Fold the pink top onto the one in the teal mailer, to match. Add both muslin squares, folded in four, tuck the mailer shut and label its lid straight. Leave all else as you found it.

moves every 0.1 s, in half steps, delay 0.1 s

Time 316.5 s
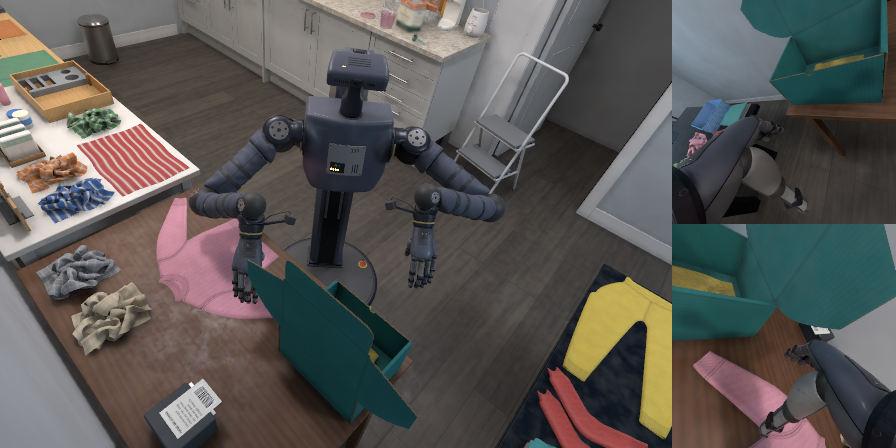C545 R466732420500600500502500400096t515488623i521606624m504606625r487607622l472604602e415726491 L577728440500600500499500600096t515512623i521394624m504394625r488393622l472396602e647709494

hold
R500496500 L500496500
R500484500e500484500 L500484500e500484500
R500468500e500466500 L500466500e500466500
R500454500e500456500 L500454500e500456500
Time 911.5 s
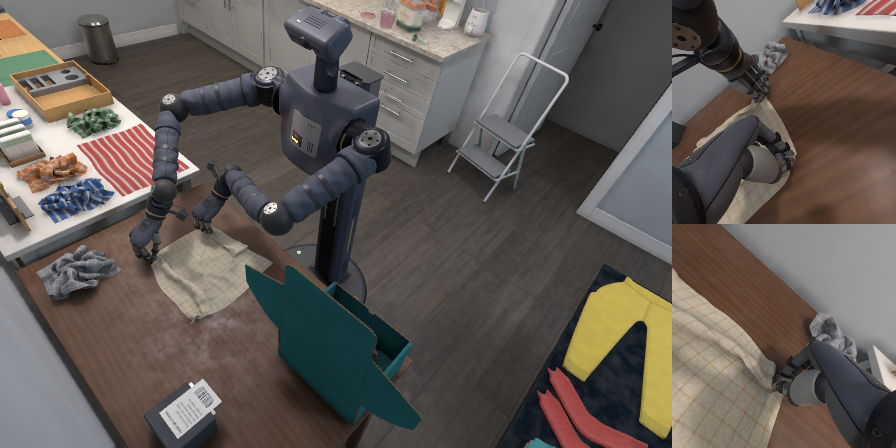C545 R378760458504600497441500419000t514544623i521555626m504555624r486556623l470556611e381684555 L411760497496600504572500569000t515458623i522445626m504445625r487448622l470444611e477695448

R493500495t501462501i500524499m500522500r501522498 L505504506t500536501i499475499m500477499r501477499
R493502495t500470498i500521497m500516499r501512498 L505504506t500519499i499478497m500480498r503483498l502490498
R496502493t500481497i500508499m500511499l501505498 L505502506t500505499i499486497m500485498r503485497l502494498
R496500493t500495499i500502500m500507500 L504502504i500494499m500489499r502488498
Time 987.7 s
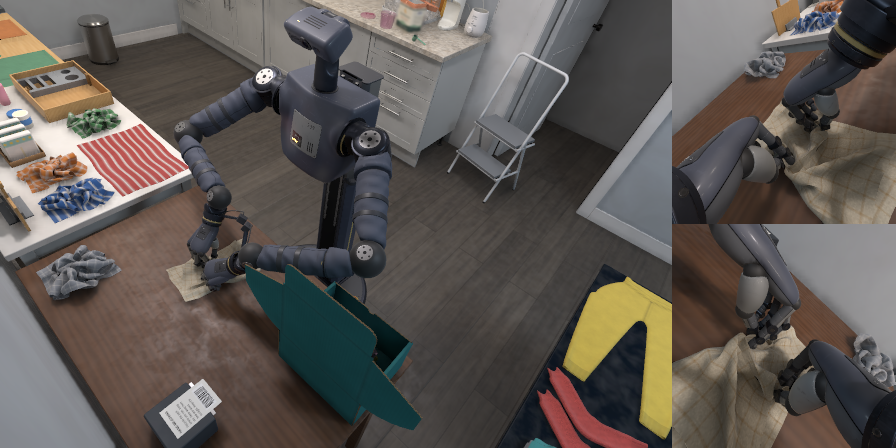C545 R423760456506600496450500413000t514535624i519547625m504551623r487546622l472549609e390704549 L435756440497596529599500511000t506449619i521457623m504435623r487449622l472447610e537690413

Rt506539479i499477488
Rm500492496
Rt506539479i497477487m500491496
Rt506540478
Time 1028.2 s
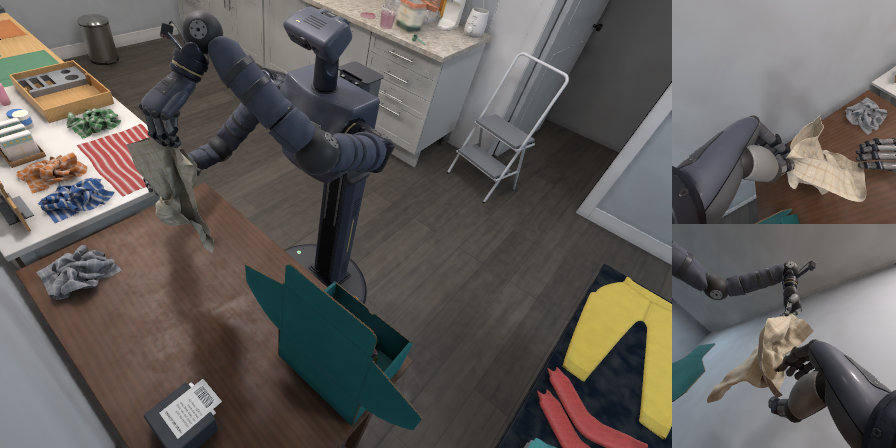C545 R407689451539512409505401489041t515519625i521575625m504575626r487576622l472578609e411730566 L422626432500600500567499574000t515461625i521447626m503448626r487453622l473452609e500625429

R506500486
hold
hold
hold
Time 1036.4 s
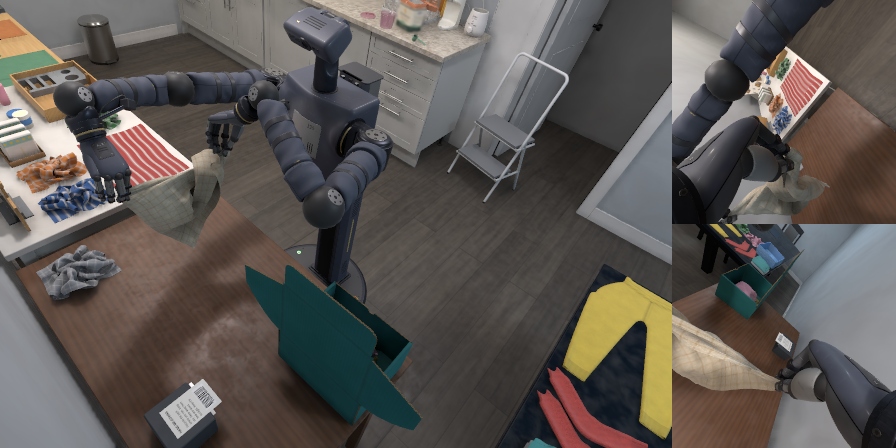C545 R390667429495600493572499431000t515544625i521552626m505549627r487547622l472549610e400644515 L437667482475593473574500433000t515461625i521447626m503449626r487453622l473452609e506652416

hold
hold
hold
hold
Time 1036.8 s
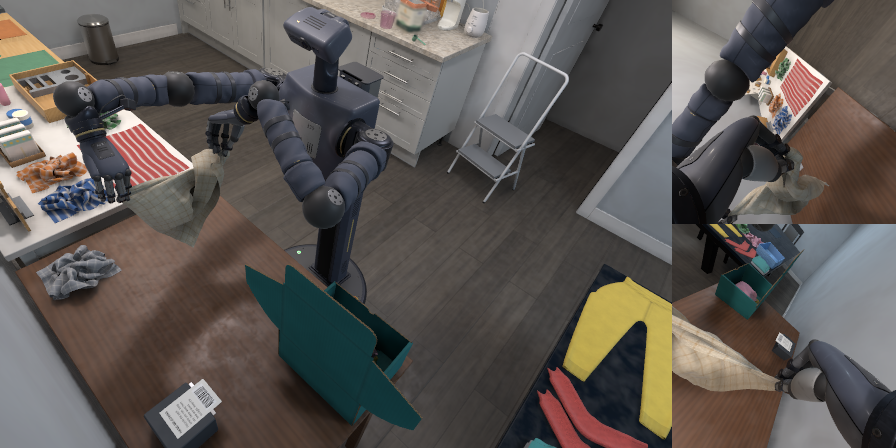C545 R390667429495600493572499431000t515544625i521552626m505549627r487547622l472549610e400644515 L437667482475593473574500433000t515461625i521447626m503449626r487453622l473452609e506652416

hold
hold
R501500502500502500500 Lt503475489i498515494m501506496r500499500l499498500
L500500500t501491496i499501499m500494500r499487502l496489503
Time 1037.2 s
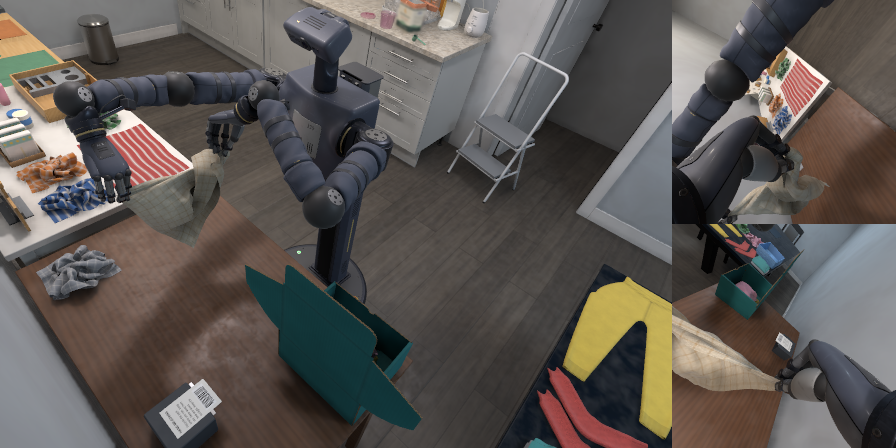C545 R390667429495600493572499431000t515544625i521553626m505549627r487547622l472549610e400644515 L437667482475593473574500433000t515461625i521447626m503449626r487453622l473451609e506652416

L499498498t500517500i500480501m500478501r499470502l497475503
R501498502500502500500 L499498498498500501500t501531500i501470500m500468501r498462500l500469500
Lt500533500i500474499m501474499r501476498l502475498
L502500499t500519499i500483498m501485498r502488498
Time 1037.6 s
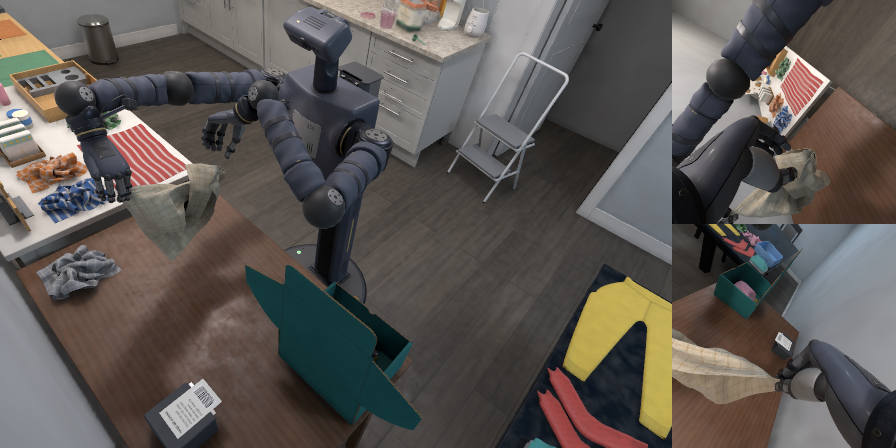C545 R390667429495600493571499430000t515544625i521553626m505549627r487547622l472549610e399644516 L437667481474593472574500433050t515485625i521421627m504420626r486417623l471420611e506652416

R503500501500502500500 Ll502492498
L501498497m500498500
Li500499500
R501498502500502500500
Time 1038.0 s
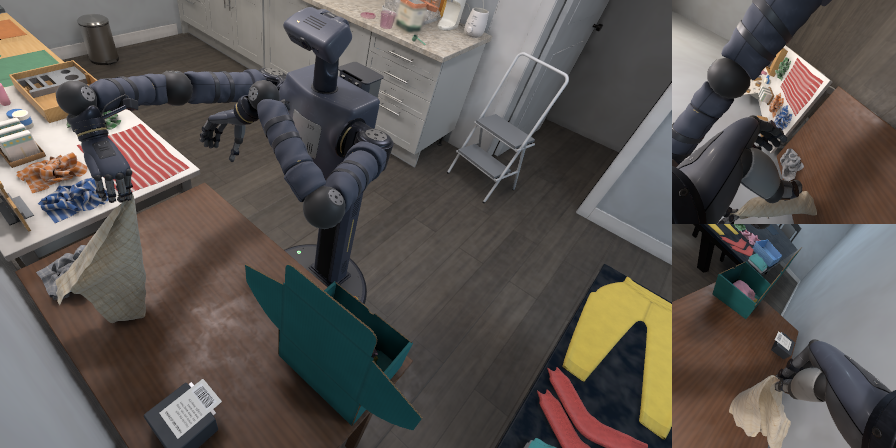C545 R390667429494600493570499429000t515544625i521553626m505549627r487547622l472549610e399644517 L437667481474593472574500433063t515492624i521414625m504414625r488414622l472412609e507652416

L499500498
hold
R501498502501502502500 L501500497
R501494502500504500500 L504498496
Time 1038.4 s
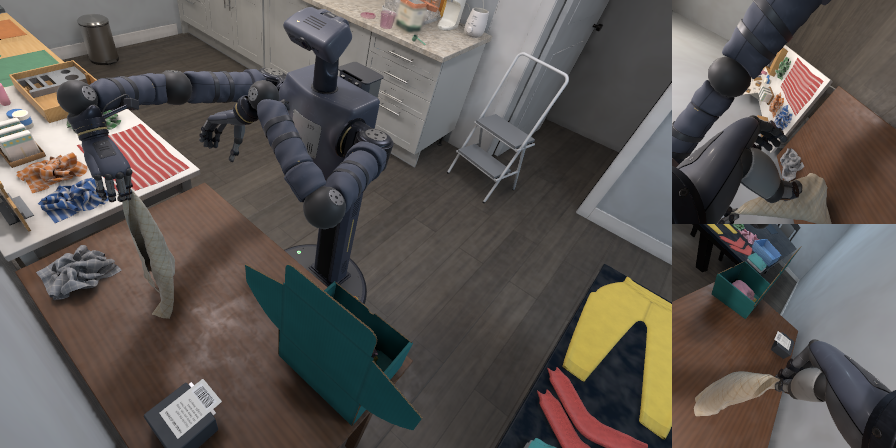C545 R390667430494600494569500428000t515544625i521553626m505549627r487547622l472549610e398644517 L437667481474593472574500433063t515492624i521414625m504414625r488414622l473412609e507652416

R502478508499514498500 L520494478504494498500
R505460513501526497500 L537490461510488497500
R504450516501532497500 L546488454512486496500
R505450515501532497500 L548490453512486496500
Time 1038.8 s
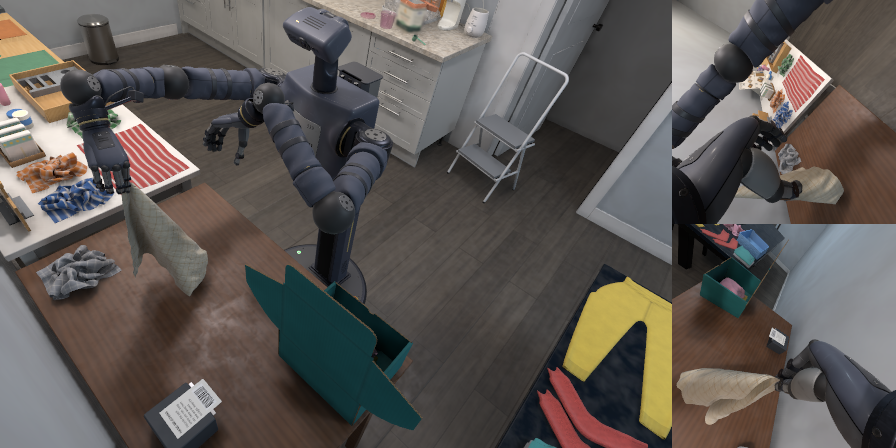C545 R390660432495600495557499418000t515544625i521553626m505549627r487547622l472549610e395641523 L444665474478594476579502438063t515492624i521414625m504414625r488414622l473412609e516654412

R505452513500532496500 L548490453512484496500
R502454513500530496500 L543490456511486495500
R501472511501520497500 L527494473505492497500
hold
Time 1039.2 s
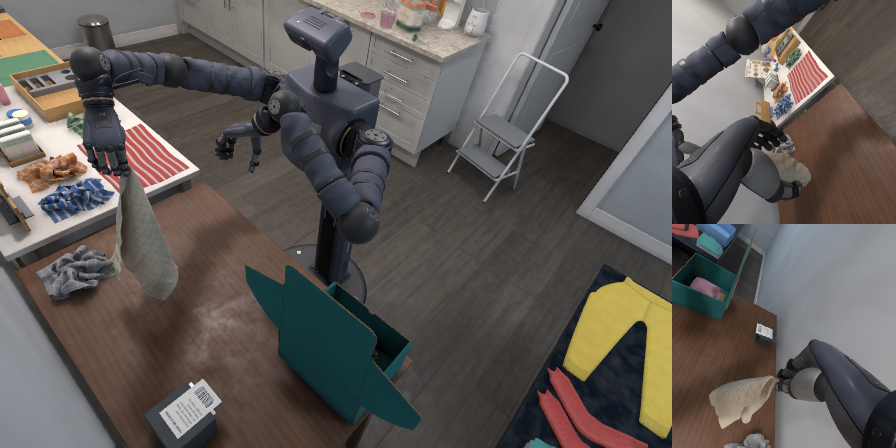C545 R391651434496600496540497408000t515544625i521553626m505548627r487547622l472549610e393637527 L452663466482596481584505446063t515492624i521414625m504414625r488414622l473412609e526656410

R500500500
hold
hold
hold
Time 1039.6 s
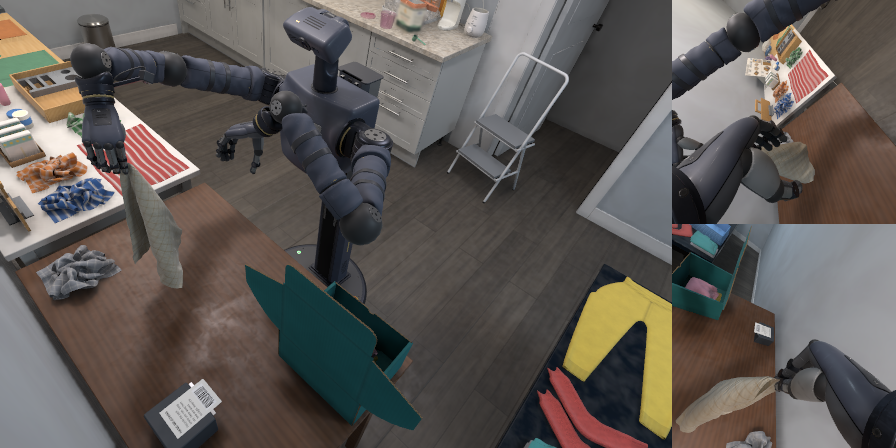C545 R391651435496600496538498408000t515544625i521553626m505548627r487547622l472549610e393636528 L452663465482596480584505446063t515492624i521414625m504414625r488414622l473412609e528656410

hold
hold
hold
hold
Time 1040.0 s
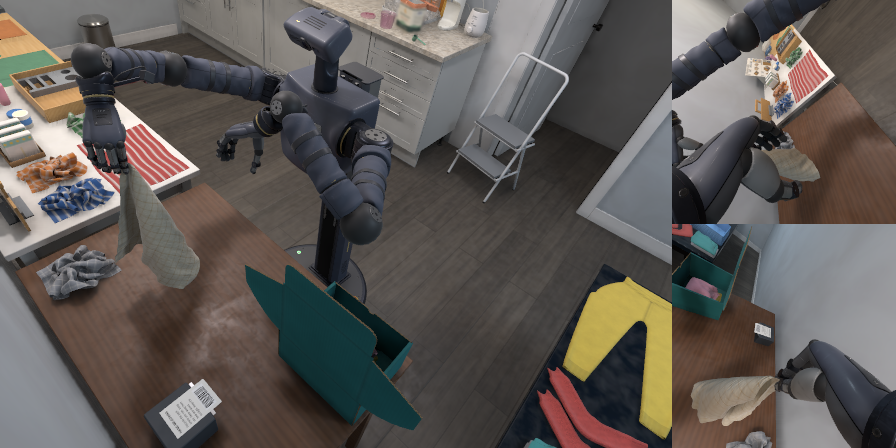C545 R391651435496600496538498408000t515544625i521553626m505548627r487547622l472549610e393636528 L452663465482596480584505446063t515492624i521414625m504414625r488414622l473412609e528656410

hold
hold
R501498502
hold
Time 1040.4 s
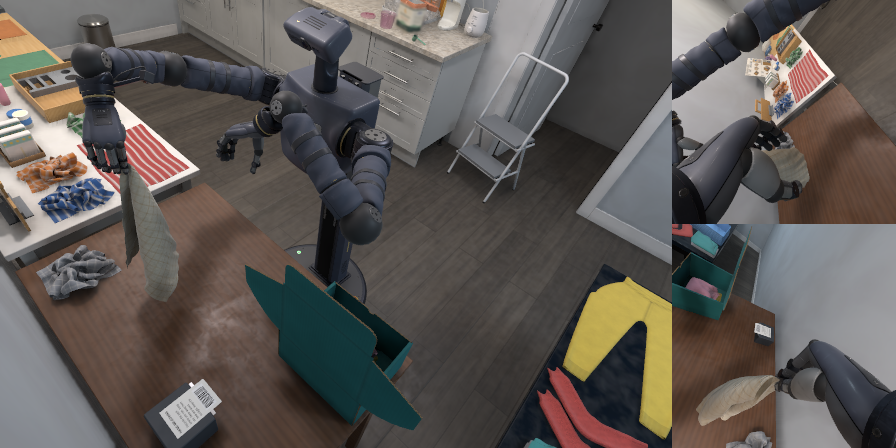C545 R391651435496600496539498408000t515544625i521553626m505548627r487547622l472549610e393636528 L452663465482596480584505446063t515492624i521414625m504414625r488414622l473412609e528656410

hold
hold
hold
hold
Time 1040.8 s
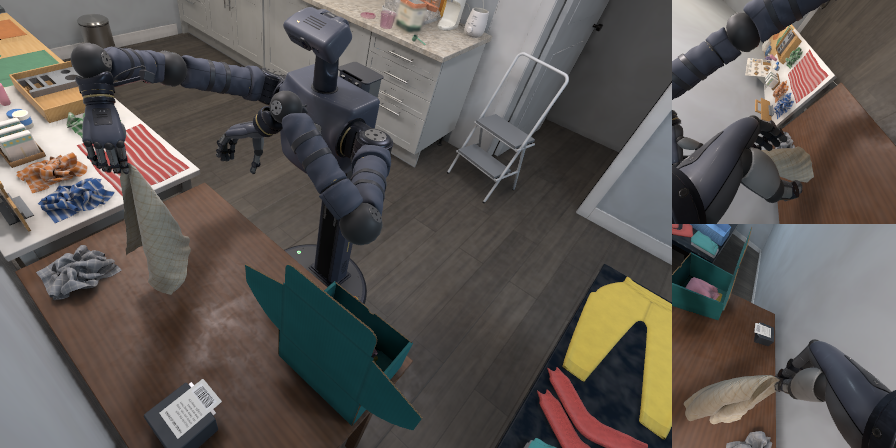C545 R391651435496600496539498408000t515544625i521553626m505548627r487547622l472549610e393636528 L452663465482596480584505446063t515492624i521414625m504414625r488414622l473412609e528656410

hold
hold
hold
hold
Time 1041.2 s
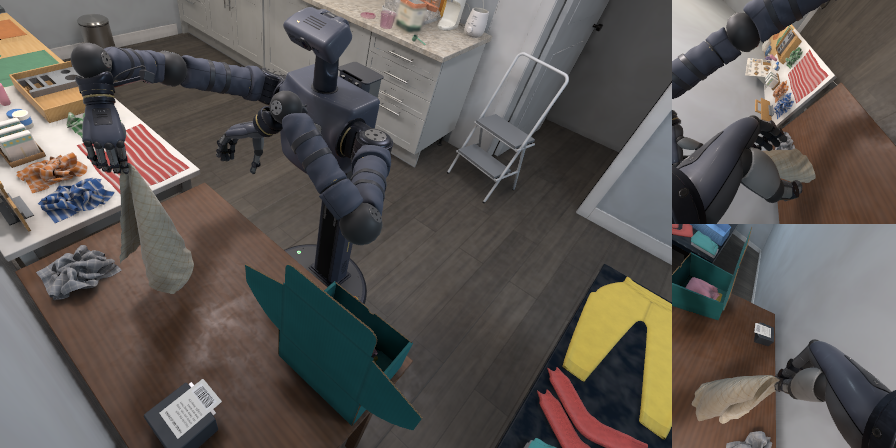C545 R391651435496600496539498408000t515544625i521553626m505548627r487547622l472549610e393636528 L452663465482596480584505446063t515492624i521414625m504414625r488414622l473412609e528656410

hold
hold
hold
hold
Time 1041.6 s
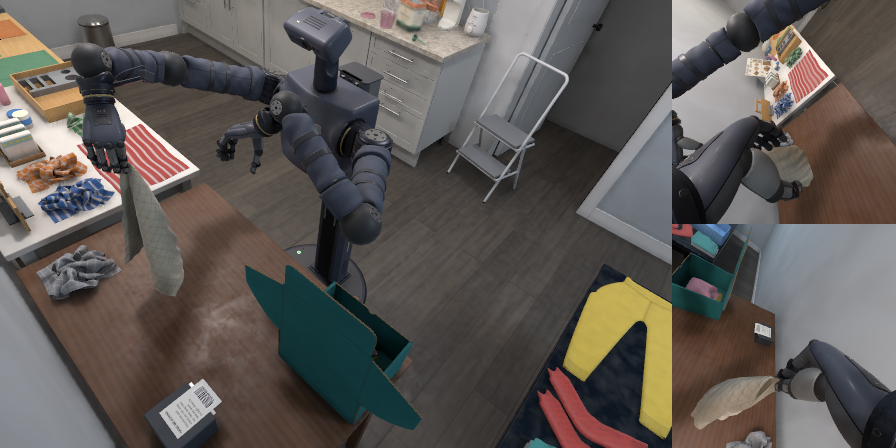C545 R391651435496600496539498408000t515544625i521553626m505548627r487547622l472549610e393636528 L452663465482596480584505446063t515492624i521414625m504414625r488414622l473412609e528656410

hold
hold
hold
hold
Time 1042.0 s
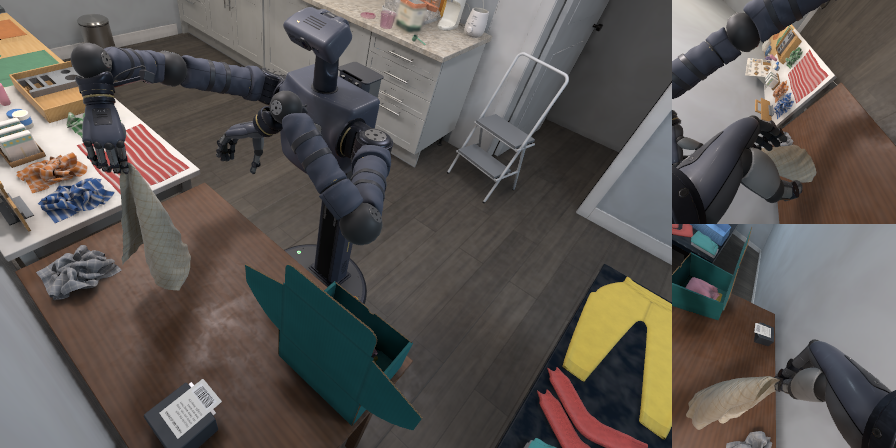C545 R391651435496600496539498408000t515544625i521553626m505548627r487547622l472549610e393636528 L452663465482596480584505446063t515492624i521414625m504414625r488414622l473412609e528656410

hold
hold
hold
hold
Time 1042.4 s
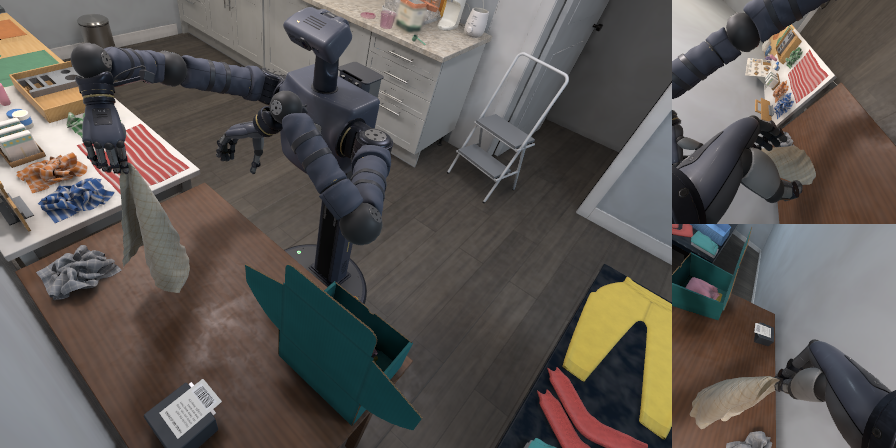C545 R391651435496600496539498408000t515544625i521553626m505548627r487547622l472549610e393636528 L452663465482596480584505446063t515492624i521414625m504414625r488414622l473412609e528656410

hold
hold
hold
hold
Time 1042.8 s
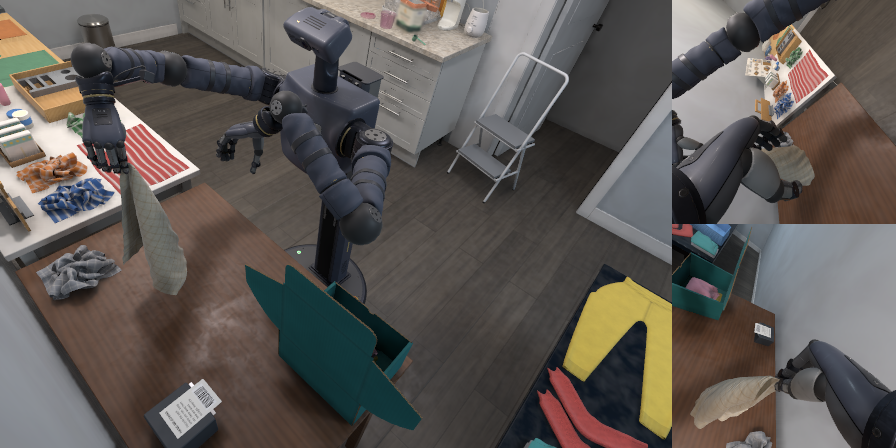C545 R391651435496600496539498408000t515544625i521553626m505548627r487547622l472549610e393636528 L452663465482596480584505446063t515492624i521414625m504414625r488414622l473412609e528656410

hold
hold
hold
hold
